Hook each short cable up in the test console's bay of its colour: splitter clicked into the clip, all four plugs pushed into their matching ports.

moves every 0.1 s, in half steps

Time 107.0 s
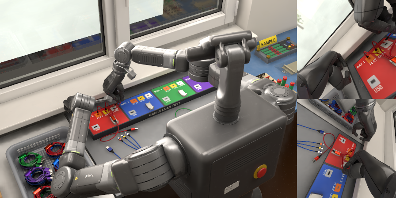C541 R470763553530595513411532467000t516541625i516553626m506544566r490541559l478541554e548702530 L429769535486598512538516409005t517468606i518438608m506456574r490460566l479461560e441741430

R498494504
R502496502
hold
hold
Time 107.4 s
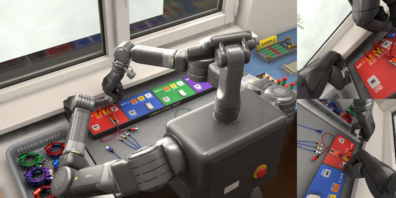C541 R469763554529595514411532467000t516541625i516553626m506544566r490541559l478541554e547702529 L429769535486598512538516409005t517468606i518438608m506456574r490460566l479461560e441741430

hold
R508496497499502514500e537500527
R512496495501502528500
R518496494499504534500
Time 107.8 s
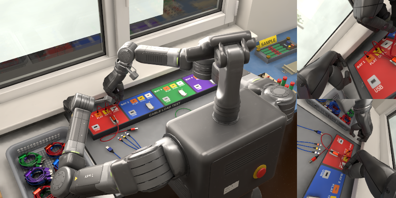C541 R470762553520597514408524468000t516541625i516553626m506544566r490541559l478541554e555702534 L429769535486598512538516409005t517468606i518438608m506456574r490460566l479461560e441741430

R517496492497504536500
R515494493497502536500
R515496493499502536500
R516498495499504536500
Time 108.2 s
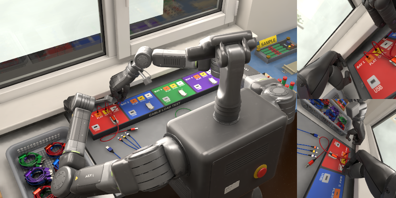C541 R471762552498599513405502469000t516541625i516553626m506544566r490541559l478541554e572708541 L429769535486598512538516409005t517468606i518438608m506456574r490460566l479461560e441741430

R516500495499504536500
R516500495499502536500
R513500493499502532500
R510500495500502520500
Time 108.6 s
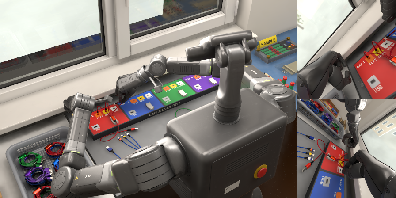C541 R473762551471595513407475472000t516541625i516553626m506544566r490541559l478541554e585716542 L429769535486598512538516409005t517468606i518438608m506456574r490460566l479461560e441741430

R504496498
Re498494502
hold
hold
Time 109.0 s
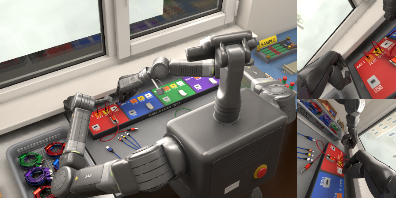C541 R473762551468594514408473472000t516541625i516553626m506544566r490541559l478541554e587716542 L429769535486598512538516409005t517468606i518438608m506456574r490460566l479461560e441741430

hold
R504498500491498515500
R506498499483498530500
R508500499477498538500
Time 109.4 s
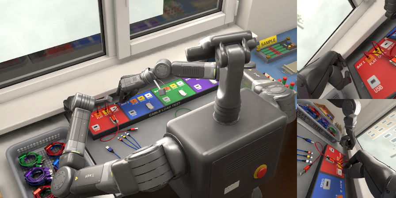C541 R473762551459591508411462473000t516541625i516553626m506544566r490541559l478541554e590722540 L429769535486598512538516409005t517468606i518438608m506456574r490460566l479461560e441741430

R506498499478498540500
R506500501478498540500
R504500500480498540500
R504500498479498538500
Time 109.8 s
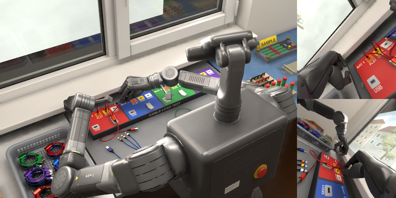C541 R473762550435576494426435480000t516541625i516553626m506544566r490541559l478541554e592739531 L429769535486598512538516409005t517468606i518438608m506456574r490460566l479461560e441741430

R504500500481500536500
R502498500488500523500
hold
hold
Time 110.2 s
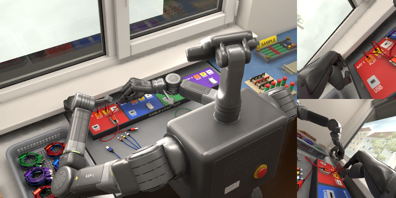C541 R473761550423563487439422487000t516541625i516553626m506544566r490541559l478541554e590748523 L429769535486598512538516409005t517468606i518438608m506456574r490460566l479461560e441741430

hold
hold
hold
L508478499506502499500
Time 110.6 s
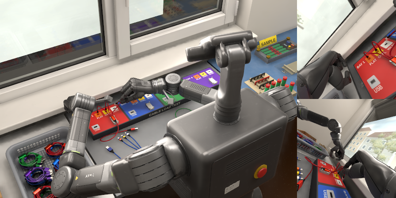C541 R473762550423563487439422486000t516541625i516553626m506544566r490541559l478541554e590748523 L429769535486598512538516409005t517468606i518438608m506456574r490460566l479461560e441741430

L514456501516504497500
L529444507526508494500
L546444516529508493500
L561462528531508493500
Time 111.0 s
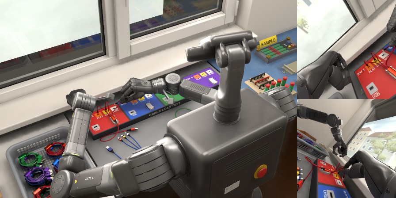C541 R473762550423563487439422486000t516541625i516553626m506544566r490541559l478541554e590748523 L435760537490596527535529411005t517468606i518438608m506456574r490460566l479461560e441742427

L570486540529508493500
L575502545528508493500e536532515
R502498500 L574506543526506496500
L564514536520504496500
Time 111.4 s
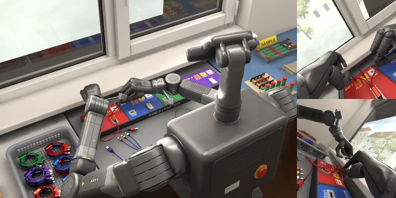C541 R473762550423563487439422486000t516541625i516553626m506544566r490541559l478541554e590748523 L447758546496590544533543416005t517468606i518438608m506456574r490460566l479461560e448749429

L553520529514504497500
L538526521
L530528515
L523528514
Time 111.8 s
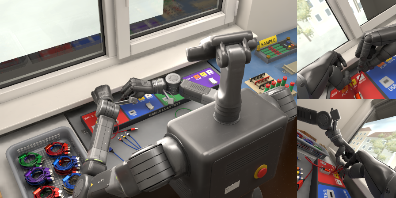C541 R473762550423563487439422486000t516541625i516553626m506544566r490541559l478541554e590748523 L458764552498586551532549419005t517468606i518438608m506456574r490460566l479461560e456754432

L521528512
L521526510
L519522508
L517518506
